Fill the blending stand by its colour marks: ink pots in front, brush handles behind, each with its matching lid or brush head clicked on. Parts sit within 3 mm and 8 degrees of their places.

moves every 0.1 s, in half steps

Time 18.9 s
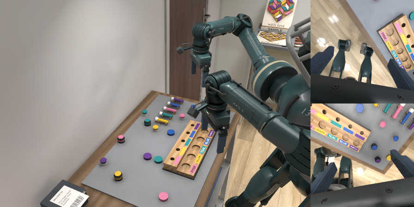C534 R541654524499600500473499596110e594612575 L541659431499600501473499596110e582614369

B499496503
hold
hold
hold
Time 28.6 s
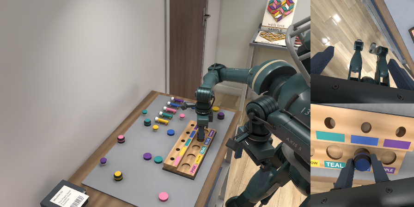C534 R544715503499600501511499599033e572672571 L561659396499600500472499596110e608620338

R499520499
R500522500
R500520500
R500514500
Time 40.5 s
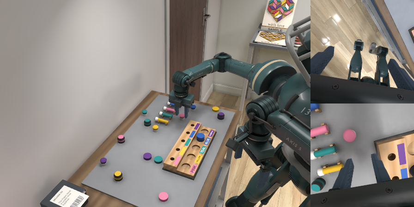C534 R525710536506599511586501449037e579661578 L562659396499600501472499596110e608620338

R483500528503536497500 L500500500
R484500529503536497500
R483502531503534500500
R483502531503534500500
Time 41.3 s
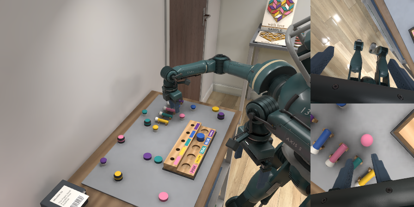C534 R517710549515598509547501412037e577663576 L562659396499600501472499596110e608620338

R483500528501536499500
R483500531501536496500
R482502529501534496500
R483502528501534499500
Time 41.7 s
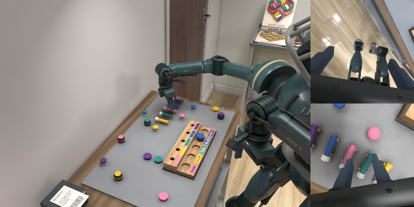C534 R514711555520598505521500402037e574664575 L562659396499600501472499596110e608620338

R483502528501534499500
R483502528500534497500
R483504528501534496500
R484504526501534496500
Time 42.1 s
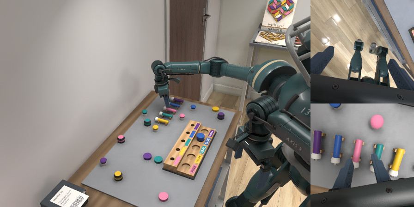C534 R510711562523597499495501400037e572665573 L562659396499600501472499596110e608620338

R484504523500534497500e485494492
R485506522500534497500e487492494
R488506519500534497500
R489508512500532497500
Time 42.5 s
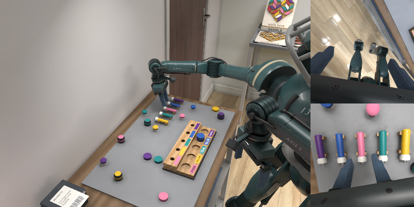C534 R507713566525597493468501405037e569665571 L562659396499600501472499596110e608620338

R493508507500528500500
R496504504500516500500
hold
hold
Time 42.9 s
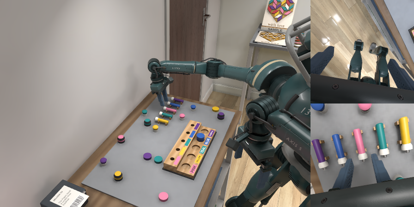C534 R506713567524596489456501410037e568665570 L562659396499600500472499596110e608620338

hold
R501530501
R501556501
R501550499
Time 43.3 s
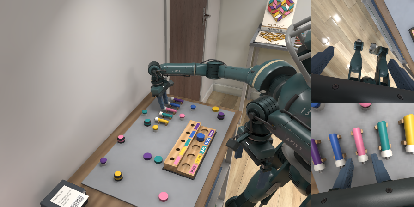C534 R506720567524596490456501410037e568667570 L562659396499600501472499596110e608620338

R501530499
R500512500
hold
hold
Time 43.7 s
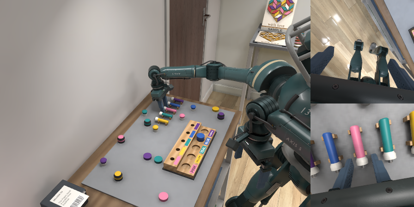C534 R506724567524596490456501410037e568668569 L562659396499600501472499596110e608620338

R500500500500500500463
hold
R500502500
hold
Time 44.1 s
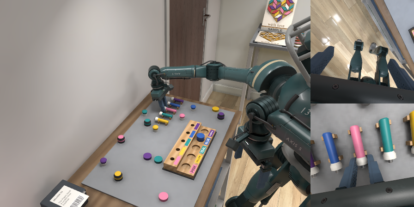C534 R506724567524596490456501410021e568668569 L562659396499600501472499596110e608620338

hold
hold
R500476497502500504500
R500452492505498510500
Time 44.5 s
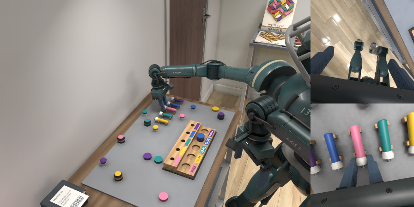C534 R506720567522597491457501410020e569668570 L561659396499600500472499596110e608620338

R499444475509494519500
R499450453512492525500
R501460436513492528500
R501470428513490531500
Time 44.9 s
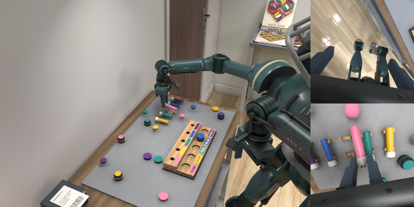C534 R506710556502600502462502408020e576662576 L562659396499600500472499596110e608620338

R502478423513490531500
R502484421510490531500
R502486421510490531500
R501486422510492531500
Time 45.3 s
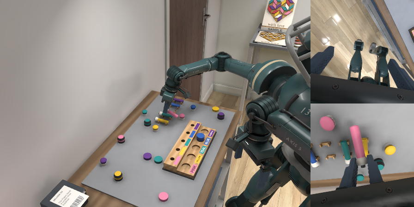C534 R506706539477597510468502405020e579660578 L562659396499600500472499596110e608620338

R501486422510492531500
R502486421510490531500
R502486421510490531500
R502484421509492532500
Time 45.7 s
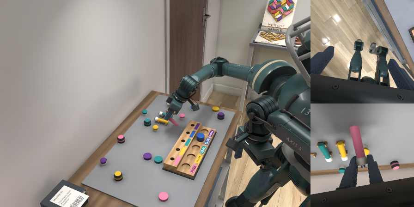C534 R506703521454587515474503403020e575665575 L562659396499600500472499596110e608620338

R501482419509492532500
R501482419509490532500
R502484421507490534500
R502482423506492532500
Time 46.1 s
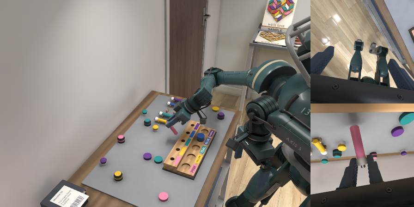C534 R506699505435574516480503402020e567675566 L562659396499600500472499596110e608620338

R503484432504494528500e467526453
R503486440504494525500e467504462
R503488446504494522500e458468472
R502490450502494518500e448432477
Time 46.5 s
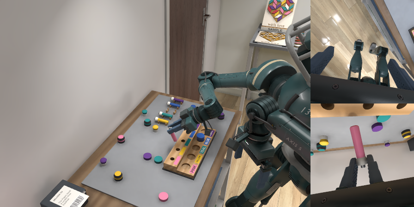C534 R507695489419557514484502401020e559675557 L562659396499600500472499596110e608620338

R502492453501494517500e445412471
R504494457502496515500e446408459
R504494455504496517500e448414444
R503496446504494520500e448410417
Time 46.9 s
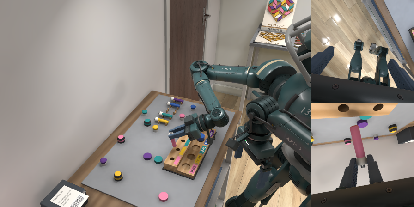C534 R508693478411544511488502401020e547656547 L562658396499600500472499596110e608620338

R504498439503494524500e451408396 Le499500501
R505508447503494527500e462416381
R503518462503494527500e476432381
R500514479502496518500e489458417
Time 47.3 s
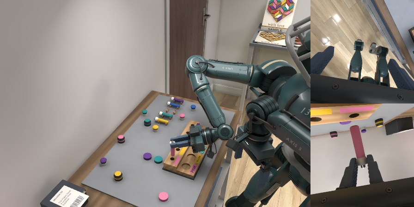C534 R509694468404527507493501400020e538638522 L562659396499600500472499596110e608620338

R501506493500498506500e498486466
hold
hold
R499512501
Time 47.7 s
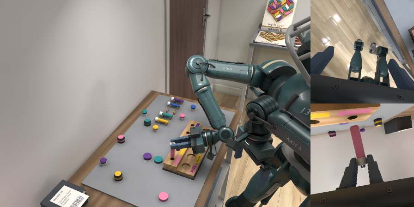C534 R509695467403524506494501400020e538636518 L562659396499600500472499596110e608620338

R497522500e498508487
R499526499e498504479
R500522500e499504480
R501514501
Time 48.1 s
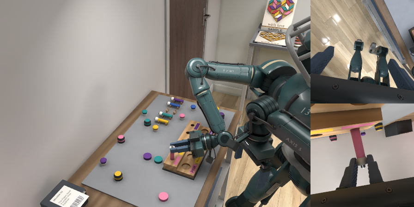C534 R508700467403524506494501400020e537637515 L562659396499600501472499596110e608620338

hold
R500500500
hold
R500502500
R500514500e498502490
R500524500e498508485
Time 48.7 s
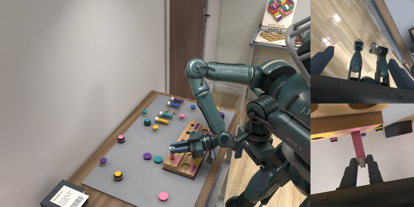C534 R508702467403524506495501400020e537638514 L562658396499600500472499596110e608620338

R500522500e499510483
R500516500500500500514e499508489
Re500502494
hold
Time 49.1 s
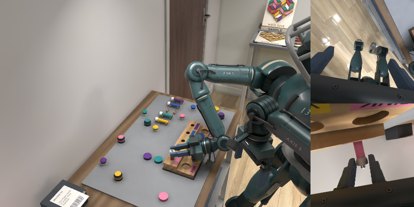C534 R508706467403524505495501400030e537640511 L562659396499600500472499596110e608620338

hold
hold
hold
R521486500500502497500
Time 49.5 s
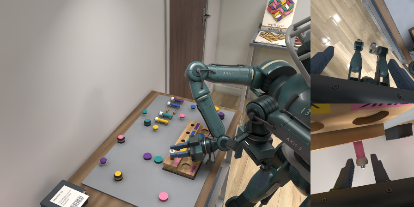C534 R508706467403524505495501400034e537639511 L562659396499600500472499596110e608620338

R543472501500502494500
R549468509499504486503
R544472524497506476500
R526482543497508470500
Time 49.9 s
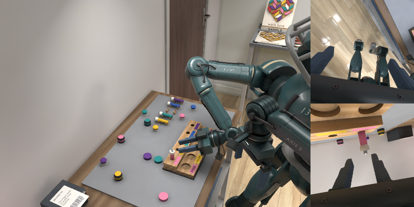C534 R518699469407535508492501400037e538635516 L562659396499600501472499596110e608620338

R508492559497508468500e522462588
R493502564497508468500e530464598
R484508562497508468500
R480512560496508466500
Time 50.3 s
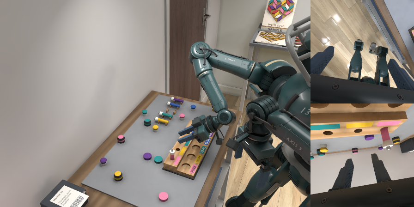C534 R517699483419557513486502401037e544628537 L562659396499600501472499596110e608620338

R479512559494508468500e547518603
R476512559493508469500e551538601
R476514559493508469500e551534584
R476514559494508468500e547532567
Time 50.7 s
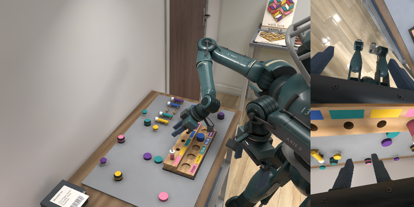C534 R512702496436576514480502402037e555634558 L562659396499600501472499596110e608620338

R477512558494508468500e541528551
R477512558493508469500e534516537
R477512558493508469500e528508528
R477510558490508469500e524504522
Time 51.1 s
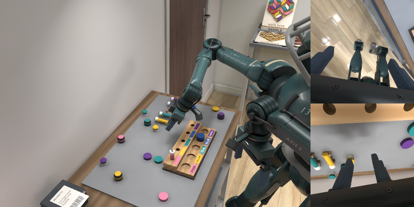C534 R507705510458590514474503403037e563638568 L562659396499600501472499596110e608620338

R478510556490508469500
R478510556490508469500
R478510556490508469500
R478508556490508469500
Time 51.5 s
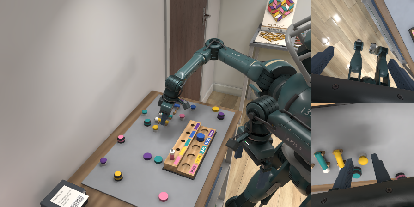C534 R502707521479597509469502405037e565639570 L562659396499600501472499596110e608620338

R478508556490508469500
R480510555489508471500
R480510555489508471500
R478510553489508471500
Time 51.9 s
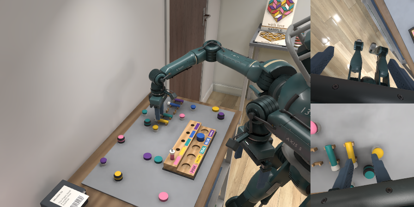C534 R498710535506600499463502407037e562640567 L562659396499600500472499596110e608620338

R480512549489508471500
R485514540489508474500
R490514526489508479500
R495508514492504488500
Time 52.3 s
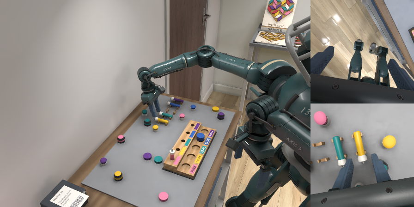C534 R495712543524597490458501409037e554644559 L561659396499600500472499596110e608620338

hold
hold
hold
R500530500
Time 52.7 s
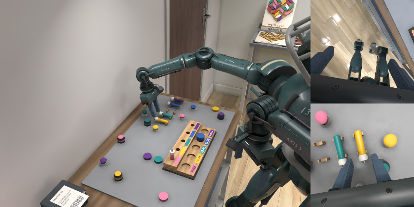C534 R494713544528595488457501410037e553644557 L562659396499600500472499596110e608620338

R500556500
R500552500
R500530500
R500512500
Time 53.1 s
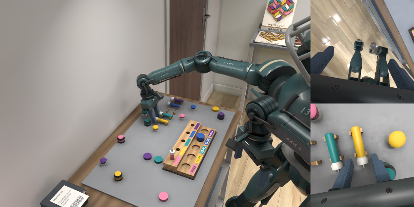C534 R495722544528595488457501410037e551649556 L561659396499600500472499596110e608620338

hold
R500500500
R500500500500502500462
R500500500
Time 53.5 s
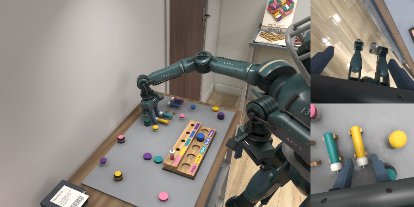C534 R495723544528595488457501410032e551649556 L562659396499600500472499596110e608620338

R500502500
hold
hold
hold
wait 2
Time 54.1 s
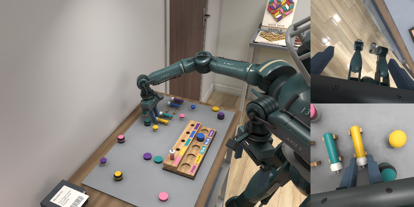C534 R495723544528595488456501410020e551649556 L562659396499600501472499596110e608620338

R500486500503496503500
R499470499503490506500e509474511 Le499500501
R500466494505480513500
R502474489506472517500
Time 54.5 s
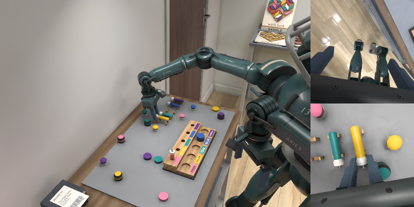C534 R494717543522597494467501406020e553645558 L562659396499600500472499596110e608620338

R505478483506470517500
R505480480505470518500
R505482477504470520500
R506484476502470518500
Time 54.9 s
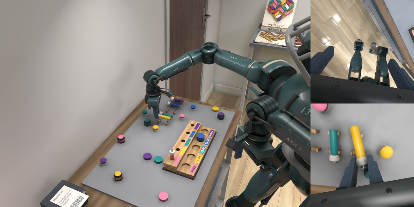C534 R495713539508600501490502401020e559641564 L562659396499600501472499596110e608620338

R506486473501470520500
R506488473500470521500
R506488473498470520500
R504486471498470520500
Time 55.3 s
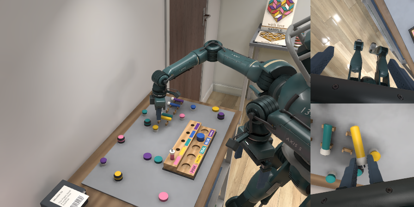C534 R496711534494600502510502401020e564641569 L562659396499600501472499596110e608620338

R506488470497470519500
R507490469497470519500
R507490469494470519500
R507488469494470519500
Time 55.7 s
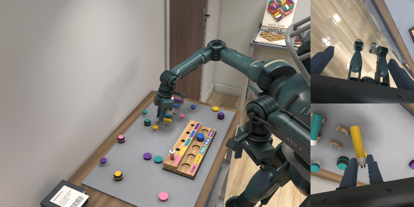C534 R498708527480598496533503406020e569642573 L562659396499600501472499596110e608620338

R507488469491470519500
R508488467491470519500
R510490466489470517500
R510490466488470516500
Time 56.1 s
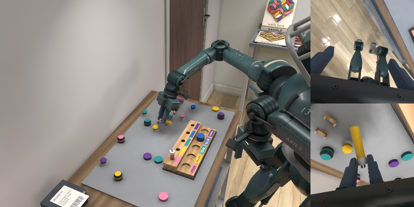C534 R500705518467593481556503417020e574643576 L562659396499600501472499596110e608620338

R510488466488470516500
R510488466488470516500
R510488466487470515500
R510488466485470513500
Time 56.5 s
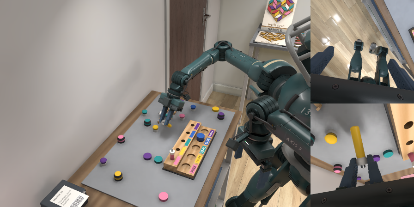C534 R502703510463586464574503432020e578645579 L562659396499600501472499596110e608620338

R513488465484470512500
R514488464484470512500
R514488464484470512500
R513488465482470511500
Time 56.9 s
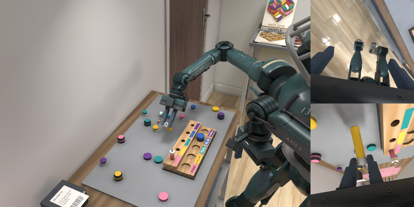C534 R504700503466578448586503448020e580646580 L562659396499600501472499596110e608620338

R514488467482470508500
R515486465482470508500
R515488465482468508500
R515488465480468507500
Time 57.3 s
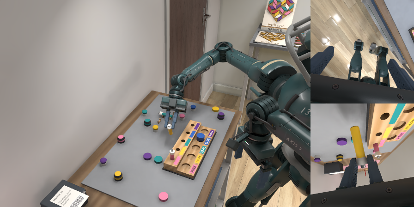C534 R508698495478567429596503473020e579647580 L562659396499600501472499596110e608620338

R517490464479470505500
R518490465480470504500e478496488 Le499500501
R518490468480470504500
R518490468480468501500
